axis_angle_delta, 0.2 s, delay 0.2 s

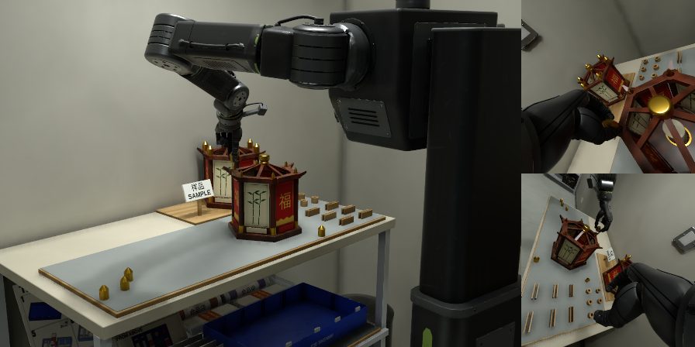R 545 -319 284, 0 0 -100, 51 86 0, 22, tips 12 16 104, 12 63 106, 5 36 62, -8 34 55, -18 33 50. L 587 36 208, 0 0 -100, -87 50 0, 12, tips 13 -31 105, 17 -56 106, 3 -55 106, -8 -34 56, -18 -33 50. Base. Camera -704 883 507, 79 -57 -22, -58 -81 0

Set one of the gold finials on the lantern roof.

right position: 0.0 0.0 0.0; gripper: 2.1; thumb: 0.0 0.0 0.0; index: 0.0 -0.1 0.0; middle: 0.0 0.0 0.0; ring: 0.0 0.0 0.0; little: 0.0 0.0 0.0
left position: 0.0 0.0 -1.7; gripper: 0.0; thumb: 0.0 -0.4 -0.1; index: 0.0 0.3 -0.1; middle: 0.0 0.2 -0.1; ring: 0.0 -0.1 0.0; little: 0.0 0.0 0.0
base: 0.0 0.0 0.0
